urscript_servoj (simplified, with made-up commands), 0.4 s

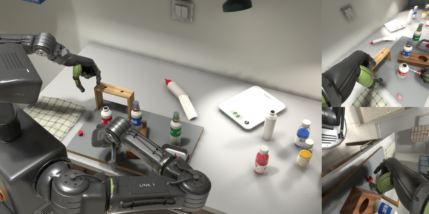R joints 76 38 -84 133 67 -58 -39, 347 2 56, 57 15 -81, -51 84 -21, 19, tips 15 23 124, 15 70 125, 6 43 74, -10 40 66, -21 39 60. L joints 105 72 -90 129 82 -62 64, 420 188 178, -3 -34 -94, -100 9 0, 32, tips 15 -14 124, 15 -80 125, 7 -43 74, -10 -40 66, -22 -39 60. Torso joints 271. Base. Camera -291 -846 1187, 53 51 -67, 69 -72 0
right: servoj([1.3332, 0.6646, -1.4659, 2.3151, 1.1732, -1.0047, -0.6868])
right: rq_move(204)
right: set_thumb([0.015, 0.023, 0.124])
right: set_index([0.015, 0.070, 0.125])
right: set_middle([0.006, 0.043, 0.074])
right: set_ring([-0.010, 0.040, 0.066])
right: set_little([-0.021, 0.039, 0.060])
left: servoj([1.8367, 1.2513, -1.5690, 2.2573, 1.4259, -1.0849, 1.1171])
left: rq_move(169)
left: set_thumb([0.015, -0.014, 0.124])
left: set_index([0.015, -0.080, 0.125])
left: set_middle([0.007, -0.043, 0.074])
left: set_ring([-0.010, -0.040, 0.066])
left: set_little([-0.022, -0.039, 0.060])
set_torso([0.271])
set_base([0.000, 0.000, 0.0000])

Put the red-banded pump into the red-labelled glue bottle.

right: servoj([1.3249, 0.6648, -1.4712, 2.3022, 1.1677, -0.9968, -0.7002])
right: rq_move(205)
right: set_index([0.015, 0.071, 0.125])
left: rq_move(168)
left: set_index([0.015, -0.079, 0.125])
left: set_little([-0.021, -0.039, 0.059])
set_base([0.000, 0.000, 0.0001])
